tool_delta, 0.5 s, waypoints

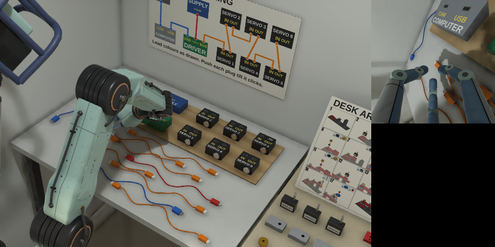R -195 1098 1334, -67 60 43, 50 80 -34, 24, tips 0 -20 147, 18 10 146, -18 10 146. Base. Camera 1152, 3 64 77, 100 -5 0

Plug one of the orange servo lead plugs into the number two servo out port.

R501516541501500500501i501501500m499501500
